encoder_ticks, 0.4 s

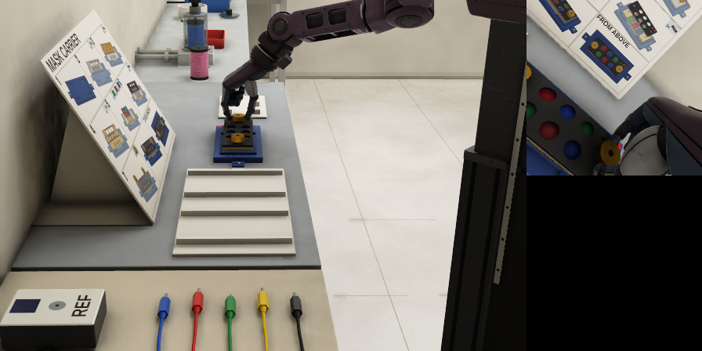R joints -49 24 65 72 78 -43 -38, 6 -615 46, 0 0 -100, 71 -71 0, 14, tips 13 22 105, 12 59 106, 6 37 63, -8 34 56, -18 34 50. Torso joints 832. Base. Camera 1046 426 522, -67 -63 -38, -69 73 1
1488,2320,2791,2872,2935,1556,1617,14,13,22,105,12,59,106,6,37,63,-8,34,56,-18,34,50,832,0,0,2048

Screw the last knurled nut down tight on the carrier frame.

1487,2320,2790,2872,2934,1556,1618,12,-3,25,105,27,57,106,6,37,63,-8,34,55,-17,34,50,832,0,0,2048
